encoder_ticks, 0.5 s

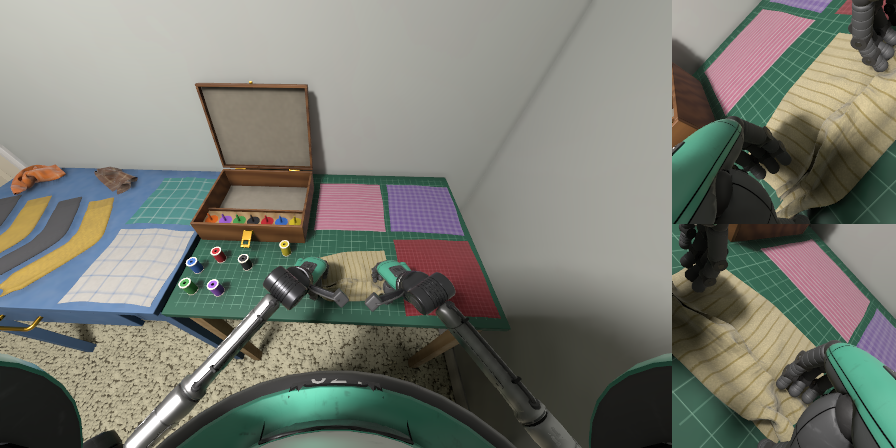R joints -14 26 -23 121 6 -60 20, 353 -126 26, -1 3 -100, 97 25 0, 50, tips 15 14 124, 21 79 126, 4 80 125, -13 80 122, -27 81 109. L joints -4 19 -35 115 -3 -65 26, 363 47 27, -1 -2 -100, -96 28 0, 50, tips 14 -14 124, 21 -79 126, 4 -79 125, -13 -80 122, -27 -82 109. Torso joints 358. Base. Head 0 48. Camera 91 0 612, 65 0 -76, 0 -100 0
1889,2339,1792,3428,2120,1361,2274,50,15,14,124,21,79,126,4,80,125,-13,80,122,-27,81,109,1998,2264,1645,3361,2016,1307,2348,50,14,-14,124,21,-79,126,4,-79,125,-13,-80,122,-27,-82,109,358,0,0,2048,2048,2595

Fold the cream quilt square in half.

1896,2344,1801,3475,2133,1309,2275,50,15,14,124,21,79,126,4,79,125,-13,80,122,-28,81,110,2007,2264,1650,3408,2026,1254,2340,49,15,-14,124,21,-79,126,4,-79,125,-13,-80,122,-27,-81,109,358,0,0,2048,2047,2595
